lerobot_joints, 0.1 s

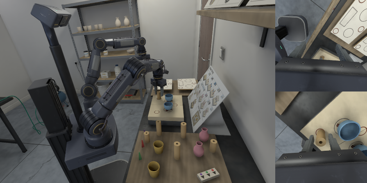R joints -22 55 16 64 -31 76 19, 540 38 108, -1 0 -100, 42 -91 0, 43. L joints -8 26 -9 68 -10 86 -92, 522 260 236, 0 -10 -99, 100 -5 0, 90. Torso joints 511. Base. Camera 130 -880 644, 23 86 -45, 94 -32 -12
{"right_j1.pos": -21.6, "right_j2.pos": 55.3, "right_j3.pos": 16.0, "right_j4.pos": 63.7, "right_j5.pos": -30.7, "right_j6.pos": 76.1, "right_j7.pos": 18.7, "right_grip.pos": 39, "left_j1.pos": -7.8, "left_j2.pos": 26.3, "left_j3.pos": -9.2, "left_j4.pos": 68.5, "left_j5.pos": -10.1, "left_j6.pos": 85.5, "left_j7.pos": -92.4, "left_grip.pos": 82, "t1.pos": 511.3, "forward.pos": 0.0, "left.pos": 0.0, "turn_left.pos": 0.0}

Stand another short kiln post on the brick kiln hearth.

{"right_j1.pos": -21.7, "right_j2.pos": 55.3, "right_j3.pos": 16.0, "right_j4.pos": 63.4, "right_j5.pos": -30.6, "right_j6.pos": 76.4, "right_j7.pos": 18.6, "right_grip.pos": 39, "left_j1.pos": -7.8, "left_j2.pos": 26.3, "left_j3.pos": -9.2, "left_j4.pos": 68.5, "left_j5.pos": -10.1, "left_j6.pos": 85.5, "left_j7.pos": -92.4, "left_grip.pos": 82, "t1.pos": 511.3, "forward.pos": 0.0, "left.pos": 0.0, "turn_left.pos": 0.0}
